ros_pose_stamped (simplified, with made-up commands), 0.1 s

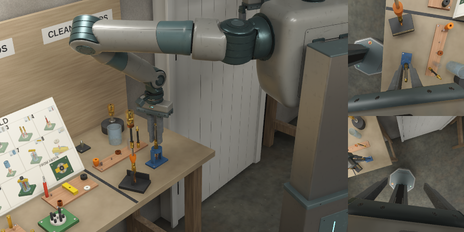R 362 -28 456, 0 0 -100, 0 -100 0, 128. L 398 374 106, 0 0 -100, 76 66 0, 22. Base. Camera -1003 885 1032, 81 -34 -48, -40 -92 -2
right_pose: {position: {x: 0.3616, y: -0.0278, z: 0.4560}, orientation: {x: 1.000, y: 0.000, z: -0.001, w: 0.001}}
right_gripper: {position: 0.1280}
left_pose: {position: {x: 0.3976, y: 0.3737, z: 0.1061}, orientation: {x: -0.415, y: -0.910, z: -0.001, w: 0.002}}
left_gripper: {position: 0.0218}
base: {forward: 0.0000, left: 0.0000, turn_left: 0.000}

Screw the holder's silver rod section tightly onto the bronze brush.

right_pose: {position: {x: 0.3616, y: -0.0279, z: 0.4563}, orientation: {x: 1.000, y: 0.000, z: -0.001, w: 0.001}}
left_pose: {position: {x: 0.3978, y: 0.3738, z: 0.1061}, orientation: {x: -0.440, y: -0.898, z: -0.001, w: 0.002}}
left_gripper: {position: 0.0268}
base: {forward: 0.0000, left: -0.0001, turn_left: 0.000}
